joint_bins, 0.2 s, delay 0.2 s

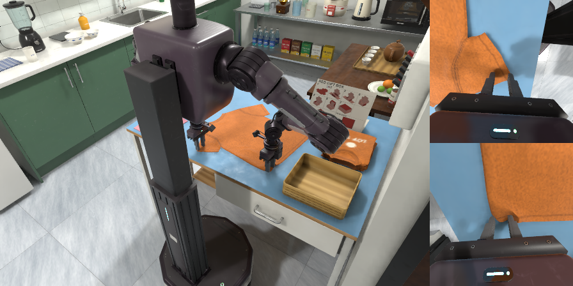R joints 24 52 -71 107 -60 -45 36, 281 -195 823, 0 0 -100, 100 0 0, 28. L joints 27 52 -89 116 -51 -53 43, 194 158 822, 0 0 -100, -100 0 0, 28. Torso joints 880. Base. Camera -542 -674 1739, 55 54 -63, 67 -74 -6

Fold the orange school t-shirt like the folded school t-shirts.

129 125 128 124 127 128 127 64 128 128 127 126 130 128 126 65 128 128 128 128
